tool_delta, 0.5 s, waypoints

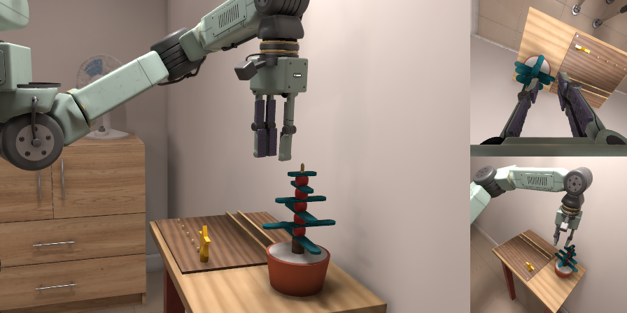R 70 125 772, 0 100 0, -64 0 77, 34. Base. Camera 353, 0 18 98, 100 -3 0

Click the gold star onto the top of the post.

R529562551500500433494 B500500500
